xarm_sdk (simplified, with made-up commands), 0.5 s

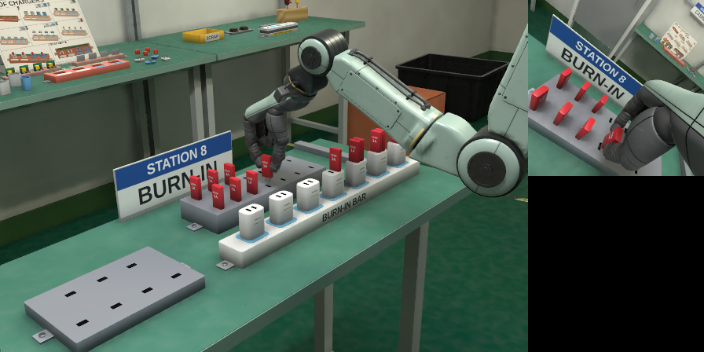R 620 -91 92, 0 0 -100, 95 -33 0, 7, tips 19 38 149, 22 75 150, 8 52 82, -14 49 72. Camera 119 976 540, 40 -84 -38, -91 -42 -3
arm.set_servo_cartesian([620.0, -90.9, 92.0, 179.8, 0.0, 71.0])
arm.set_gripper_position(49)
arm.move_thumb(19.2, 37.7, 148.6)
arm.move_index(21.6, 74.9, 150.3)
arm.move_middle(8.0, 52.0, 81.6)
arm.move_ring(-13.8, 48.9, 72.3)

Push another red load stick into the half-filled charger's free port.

arm.set_servo_cartesian([571.4, -95.5, 152.6, 180.1, 0.1, 69.9])
arm.set_gripper_position(0)
arm.move_thumb(21.4, 54.6, 143.7)
arm.move_index(24.2, 58.2, 145.2)
arm.move_middle(8.0, 53.1, 76.7)
arm.move_ring(-13.8, 50.6, 67.8)
